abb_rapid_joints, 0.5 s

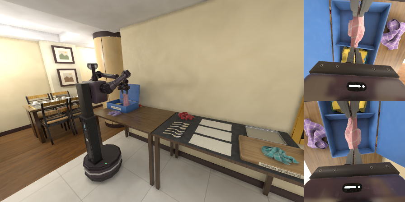R joints 126 20 -118 93 -63 27 74, 540 -50 287, 14 12 -98, 99 0 14, 4. L joints 125 21 -116 92 -65 26 72, 541 55 288, 14 -12 -98, -99 0 -14, 3. Torso joints 748. Base. Camera -768 -1423 656, 80 54 -26, 55 -83 -3
T_ROB_R: MoveAbsJ [126.2,19.6,-118.3,92.5,-63.0,27.4,73.9], vmax, fine, tool0;
T_ROB_R: g_MoveTo 3.8;
T_ROB_L: MoveAbsJ [124.9,20.9,-116.3,92.4,-65.4,26.2,72.5], vmax, fine, tool0;
T_ROB_L: g_MoveTo 3.2;
Set_torso [748.4];
Set_base [0.0,0.0,0.0];

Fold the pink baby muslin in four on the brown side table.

T_ROB_R: MoveAbsJ [133.6,16.4,-117.1,84.2,-69.0,35.1,68.1], vmax, fine, tool0;
T_ROB_R: g_MoveTo 0.0;
T_ROB_L: MoveAbsJ [132.8,17.5,-115.9,84.3,-70.6,34.1,67.5], vmax, fine, tool0;
T_ROB_L: g_MoveTo 4.5;
Set_base [-0.1,-0.2,0.0];
